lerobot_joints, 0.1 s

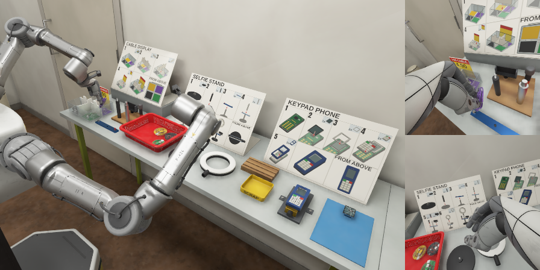R joints 11 81 34 86 -84 81 -140, 533 -533 239, 31 64 -70, 90 -44 0, 16, tips 16 35 134, 26 67 135, 7 67 135, -11 43 71. L joints 125 50 -97 112 -92 88 -42, 538 69 135, 20 -17 -96, -64 -76 0, 0, tips 16 -37 135, 20 -53 135, 7 -49 67, -11 -46 60. Torso joints 535. Base. Camera -169 -1055 705, 70 48 -52, 59 -80 5
{"right_j1.pos": 11.4, "right_j2.pos": 81.1, "right_j3.pos": 33.5, "right_j4.pos": 85.7, "right_j5.pos": -84.0, "right_j6.pos": 80.6, "right_j7.pos": -140.2, "right_grip.pos": 15, "right_thumb_x.pos": 15.9, "right_thumb_y.pos": 34.7, "right_thumb_z.pos": 134.3, "right_index_x.pos": 25.9, "right_index_y.pos": 66.6, "right_index_z.pos": 135.3, "right_middle_x.pos": 7.1, "right_middle_y.pos": 66.7, "right_middle_z.pos": 135.4, "right_ring_x.pos": -10.5, "right_ring_y.pos": 43.1, "right_ring_z.pos": 71.0, "left_j1.pos": 124.9, "left_j2.pos": 49.7, "left_j3.pos": -96.6, "left_j4.pos": 111.7, "left_j5.pos": -91.9, "left_j6.pos": 88.5, "left_j7.pos": -41.8, "left_grip.pos": 0, "left_thumb_x.pos": 16.2, "left_thumb_y.pos": -36.8, "left_thumb_z.pos": 135.0, "left_index_x.pos": 20.4, "left_index_y.pos": -53.1, "left_index_z.pos": 135.2, "left_middle_x.pos": 7.1, "left_middle_y.pos": -48.6, "left_middle_z.pos": 67.5, "left_ring_x.pos": -11.1, "left_ring_y.pos": -46.3, "left_ring_z.pos": 60.2, "t1.pos": 534.9, "forward.pos": 0.0, "left.pos": 0.0, "turn_left.pos": 0.0}

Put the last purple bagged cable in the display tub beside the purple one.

{"right_j1.pos": 11.3, "right_j2.pos": 81.0, "right_j3.pos": 33.5, "right_j4.pos": 85.7, "right_j5.pos": -84.0, "right_j6.pos": 80.6, "right_j7.pos": -140.3, "right_grip.pos": 15, "right_thumb_x.pos": 15.9, "right_thumb_y.pos": 34.6, "right_thumb_z.pos": 134.3, "right_index_x.pos": 26.0, "right_index_y.pos": 65.9, "right_index_z.pos": 135.3, "right_middle_x.pos": 7.1, "right_middle_y.pos": 66.8, "right_middle_z.pos": 135.4, "right_ring_x.pos": -10.5, "right_ring_y.pos": 43.0, "right_ring_z.pos": 71.1, "left_j1.pos": 123.5, "left_j2.pos": 55.9, "left_j3.pos": -99.5, "left_j4.pos": 110.7, "left_j5.pos": -92.9, "left_j6.pos": 87.7, "left_j7.pos": -51.0, "left_grip.pos": 0, "left_thumb_x.pos": 18.2, "left_thumb_y.pos": -58.0, "left_thumb_z.pos": 127.8, "left_index_x.pos": 21.3, "left_index_y.pos": -34.9, "left_index_z.pos": 126.9, "left_middle_x.pos": 7.1, "left_middle_y.pos": -48.6, "left_middle_z.pos": 67.9, "left_ring_x.pos": -11.0, "left_ring_y.pos": -45.5, "left_ring_z.pos": 60.8, "t1.pos": 536.0, "forward.pos": 0.0, "left.pos": 0.1, "turn_left.pos": 0.0}
